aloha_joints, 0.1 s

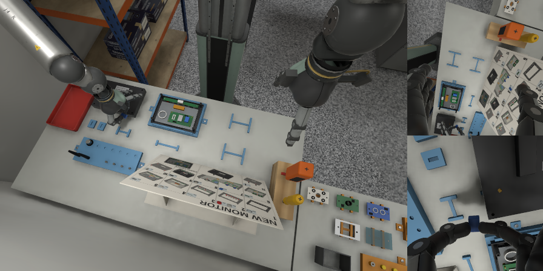R joints 79 51 -125 109 -50 -19 -28, 389 -282 68, 0 0 -100, -99 15 0, 10, tips 0 -15 129, 23 104 128, 0 12 130, -23 104 128. L joints 129 55 -123 136 -75 15 -2, 382 260 372, -1 1 -100, 98 19 -1, 126, tips 0 76 145, 23 -74 147, 0 -74 147, -23 -74 147. Torso joints 924. Base. Camera 642 134 789, -33 -11 -94, -27 96 -2
[2.247, 0.961, -2.142, 2.380, -1.317, 0.263, -0.040, 1.00, 0.000, 0.076, 0.145, 0.023, -0.074, 0.147, 0.000, -0.074, 0.147, -0.023, -0.074, 0.147, 1.379, 0.885, -2.175, 1.898, -0.875, -0.336, -0.494, 0.08, 0.000, -0.015, 0.129, 0.023, 0.104, 0.128, 0.000, 0.012, 0.130, -0.023, 0.104, 0.128, 0.924, 0.000, 0.000, 0.000]

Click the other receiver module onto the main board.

[2.245, 0.961, -2.143, 2.380, -1.316, 0.261, -0.040, 1.00, 0.000, 0.076, 0.145, 0.023, -0.074, 0.147, 0.000, -0.074, 0.147, -0.023, -0.074, 0.147, 1.365, 0.802, -2.172, 1.935, -0.895, -0.379, -0.714, 0.00, 0.000, -0.010, 0.127, 0.023, 0.104, 0.128, 0.000, 0.005, 0.127, -0.023, 0.104, 0.128, 0.925, 0.000, 0.000, 0.000]
